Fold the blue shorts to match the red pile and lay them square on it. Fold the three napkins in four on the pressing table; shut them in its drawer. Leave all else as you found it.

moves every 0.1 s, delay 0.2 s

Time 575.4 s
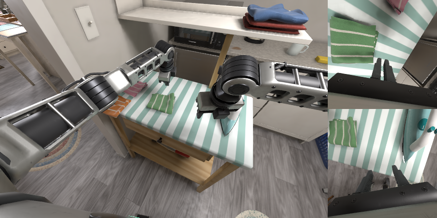C549 R536585319504595530600495503054e602535279 L503600386509594533523466591009e453552311 E509549

L511507485493500501500
L511510486494500501500
L510512488494500502500
L506514492
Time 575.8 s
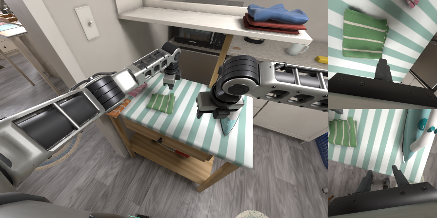C549 R536585319504595530600495503054e602535279 L508603379506597523524476594000e458552310 E509549

L502513496498500500500
L500512498499500500500
L500508500
L500505500
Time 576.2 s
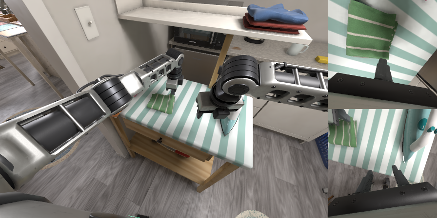C549 R536585319504595530600495503054e602535279 L510609376505598518524481595000e462552309 E509549

hold
L500500500
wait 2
L500501500
L500502500
L500503500
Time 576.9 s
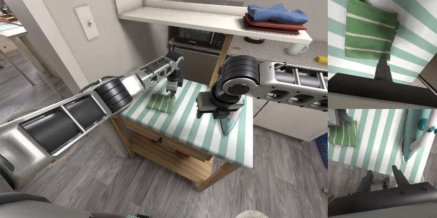C549 R536585319504595530600495503054e602535279 L510610376505598518524481595000e463553309 E509549

L501504500
L501505500
L500505500
L499506500
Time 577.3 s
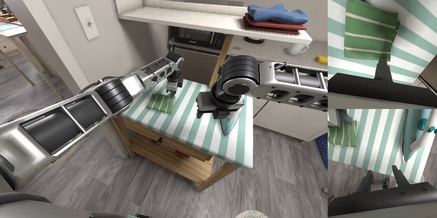C549 R536585319504595530600495503054e602535279 L510611376505598518524481595000e464553308 E509549

L500506500
L500505500
L500505500
L500506500
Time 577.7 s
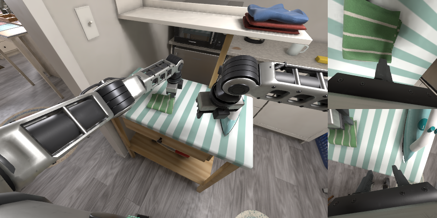C549 R536585319504595530600495503054e602535279 L510614376505598518524481595000e465553308 E509549

L500505500
L500505500
L500505500
L501505500
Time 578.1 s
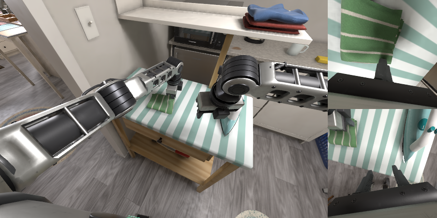C549 R536585319504595530600495503054e602535279 L510616376505598518524481595000e466553307 E509549

L500505500
L500504500
L500503500
hold
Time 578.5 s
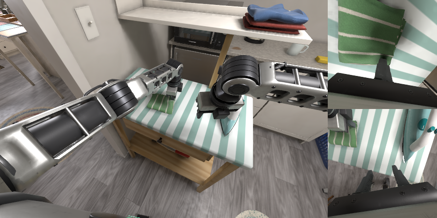C549 R536585319504595530600495503054e602535279 L510618376505598518524481595000e467553307 E509549

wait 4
L500501500
hold
L500501500
L500501500
